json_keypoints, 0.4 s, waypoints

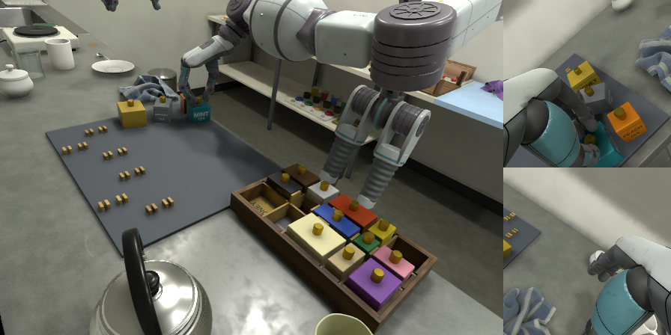R 591 -572 1163, 0 0 -100, 100 0 0, 119, tips 21 -14 152, 30 130 154, 6 130 155. L 561 -253 983, 1 0 -100, -97 26 -1, 18, tips 21 -39 153, 34 -77 155, 9 -77 155. Base. Camera 1030 478 1339, -57 -59 -56, -76 64 10
{"right": {"points": [591.0, -571.5, 1282.6, 521.5, -571.5, 1162.6, 660.5, -571.6, 1162.6], "thumb": [21.3, -13.6, 151.9], "index": [29.9, 129.6, 153.6], "middle": [5.8, 130.3, 154.5]}, "left": {"points": [559.6, -252.7, 1102.6, 542.7, -248.1, 982.4, 579.3, -257.8, 982.8], "thumb": [21.5, -38.7, 153.3], "index": [34.1, -77.1, 154.7], "middle": [9.2, -76.9, 154.9]}, "base": [0.0, 0.0, 0.000]}

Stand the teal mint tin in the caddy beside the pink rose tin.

{"right": {"points": [590.9, -571.8, 1282.7, 521.4, -571.9, 1162.7, 660.4, -571.9, 1162.7], "thumb": [21.2, -13.5, 151.9]}, "left": {"points": [559.1, -252.4, 1098.7, 550.9, -250.1, 978.6, 570.2, -255.2, 978.8], "thumb": [21.5, -46.1, 153.4], "index": [34.1, -68.3, 154.8], "middle": [9.2, -69.3, 154.9]}, "base": [0.0, -0.1, 0.000]}
